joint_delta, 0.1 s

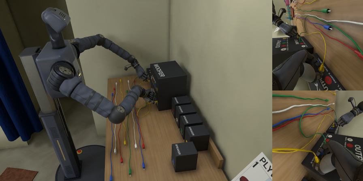R joints 52 23 -79 89 28 -43 -32, 588 12 64, 70 -14 -70, 0 98 -20, 14, tips 15 27 124, 15 68 125, 7 43 74, -10 40 64, -22 40 57. L joints 79 58 -119 70 -14 30 18, 609 377 56, 70 3 -71, 15 97 20, 11, tips 15 -29 125, 15 -66 126, 7 -44 74, -10 -40 66, -21 -39 59. Torso joints 723. Base. Camera 335 -1157 915, 10 84 -53, 98 -16 -7

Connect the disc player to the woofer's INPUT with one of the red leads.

R495502501511491493506498t501501500i500497501m500501501r500500501l500500500 L500499500499500500500499t501500499i500500500m500500500r500500500l500500499 B500500500
